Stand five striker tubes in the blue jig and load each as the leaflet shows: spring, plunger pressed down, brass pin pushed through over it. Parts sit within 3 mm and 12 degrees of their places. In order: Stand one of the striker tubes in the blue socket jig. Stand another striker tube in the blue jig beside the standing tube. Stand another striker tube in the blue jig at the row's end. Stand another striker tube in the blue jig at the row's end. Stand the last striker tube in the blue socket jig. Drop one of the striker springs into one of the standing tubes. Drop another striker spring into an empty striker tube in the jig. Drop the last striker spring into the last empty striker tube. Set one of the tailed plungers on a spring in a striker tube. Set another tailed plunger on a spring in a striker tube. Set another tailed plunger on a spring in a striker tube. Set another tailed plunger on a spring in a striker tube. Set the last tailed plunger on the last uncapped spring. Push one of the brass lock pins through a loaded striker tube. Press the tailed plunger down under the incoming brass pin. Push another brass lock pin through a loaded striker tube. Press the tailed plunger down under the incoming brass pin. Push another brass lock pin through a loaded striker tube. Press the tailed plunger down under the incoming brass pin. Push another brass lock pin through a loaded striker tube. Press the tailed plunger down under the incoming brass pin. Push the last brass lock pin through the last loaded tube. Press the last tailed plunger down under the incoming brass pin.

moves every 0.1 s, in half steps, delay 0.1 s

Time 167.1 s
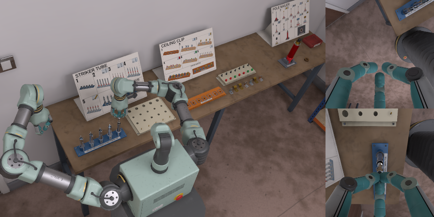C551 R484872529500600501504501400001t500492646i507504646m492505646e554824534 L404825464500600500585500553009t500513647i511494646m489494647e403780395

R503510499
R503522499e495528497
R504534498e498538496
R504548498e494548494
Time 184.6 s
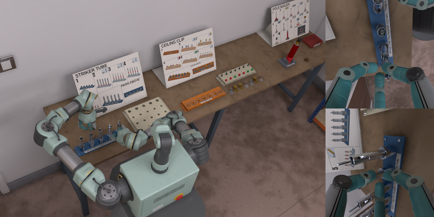C551 R486898516462570560491562422015t500484646i513508647m487508646e563866524 L446879509500600500581500441009t500513646i511494646m489494647e416806446

R586502563460502474500
R583502563461502475500
R583502563460500477500
R581502562460500477500
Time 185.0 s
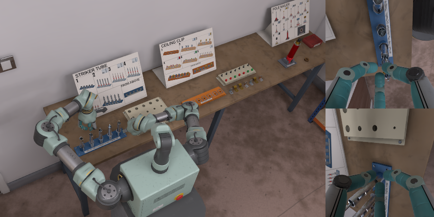C551 R502900527475588541499542409015t500484646i513508647m487508646e580854531 L446879509500600500581500441009t500513646i511494646m489494647e416806446

R584502562459500476500
R582504561461500475500
R579510558460500477500
R572518554464500479500
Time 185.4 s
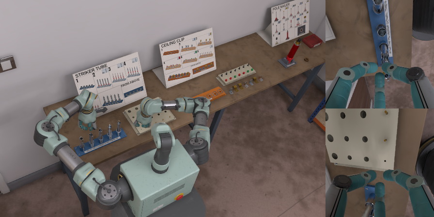C551 R517901538489598518503518402015t500484646i513508647m487508646e593846532 L446879509500600500581500441009t500513646i511494646m489494647e416806446

R553536539475500484500
R531550522487500491500e498528492
R513556506e493540488
R503548499499500497500e490538489
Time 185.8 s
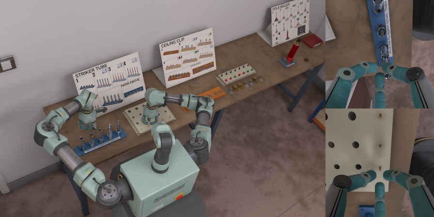C551 R527907546499600500504500400015t500484646i513508647m487508646e597846531 L446879509500600500581500441009t500513646i511494646m489494647e416806446

R499530497
hold
hold
hold
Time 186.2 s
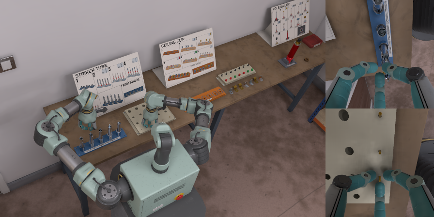C551 R528914546500600500504500400015t500484646i513508647m487508646e596850530 L446879509500600500581500441009t500513646i511494646m489494647e416806446

hold
hold
R500496496
R499496494
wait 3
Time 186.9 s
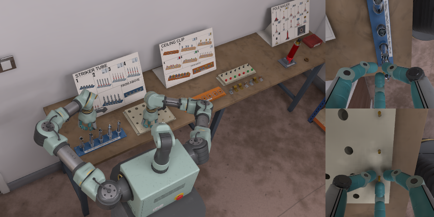C551 R528914546500600500504500400015t500484646i513508647m487508646e596850530 L446879509500600500581500441009t500513646i511494646m489494647e416806446

Rt500504500i496497500m503498500
Rt500505500i495497500m504498500
Ri495497500m504498500
Rt500505500i495497500m504497500
Rt500505500i495497500m504497500
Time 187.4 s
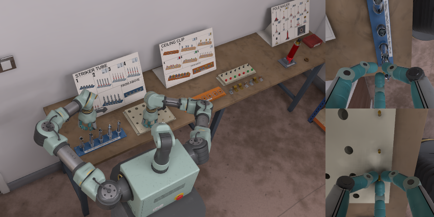C551 R528914546500600500504500400007t500489646i509505647m490506647e596850530 L446879509500600500581500441009t500513646i511494646m489494647e416806446

Rt500505500i495497499m504497500
Rt500501499i497498498m503499498
Rt500504497i493496495m507496495
R499496497
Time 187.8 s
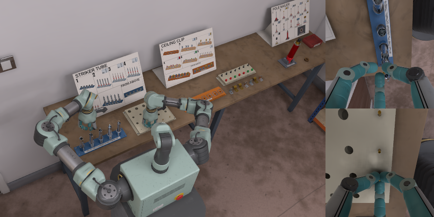C551 R527914546500600500504500400001t500492647i507504648m492505648e596850530 L446879509500600500581500441009t500513646i511494646m489494647e416806446

R499482497i494497497m505497497
R499466497
R496452495502500501500t500503499i496498498m504497498
R490448489505500503500m504498498
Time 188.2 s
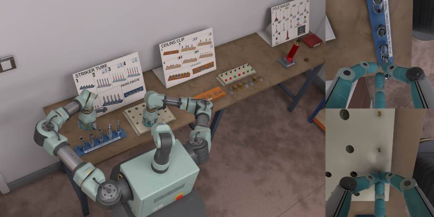C551 R527912546500600500504500400000t500492646i506503647m492504646e596849530 L446879509500600500581500441009t500513646i511494646m489494647e416806446

R471458474515500510500
R451470458525500516500t500503498
R433482445533500519500
R426486438536500521500
